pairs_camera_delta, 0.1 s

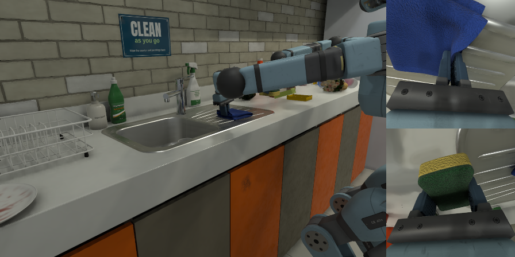R 422 -209 1374, -15 92 36, -76 12 -64, 55. L 160 -80 1241, 17 91 37, -77 36 -53, 6. Camera 1228, -4 -96 -28

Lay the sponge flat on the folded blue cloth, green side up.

R: position x=+0 y=+0 z=+0 grip=-1 | L: position x=+2 y=+0 z=+2 rotation rx=+0.0 ry=-0.1 rz=+0.0 grip=+1
